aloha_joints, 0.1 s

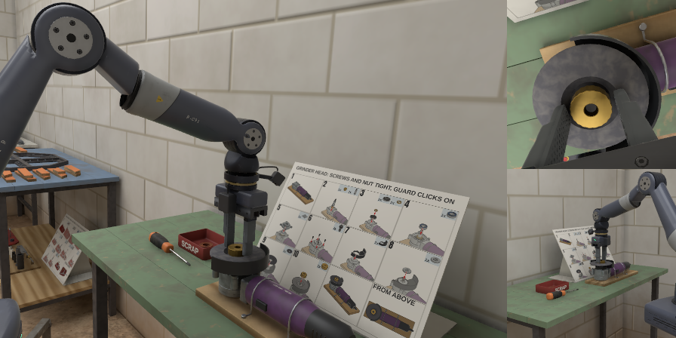R joints -11 41 69 0 70 166, 573 100 120, 0 0 -100, 42 -91 0, 46. Torso joints 453. Camera 348 -617 411, 32 93 -17, 95 -32 6
[-0.191, 0.708, 1.205, 0.001, 1.224, 2.895, 0.42, 0.453]

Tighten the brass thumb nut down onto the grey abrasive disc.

[-0.193, 0.700, 1.210, -0.003, 1.220, 2.523, 0.48, 0.453]
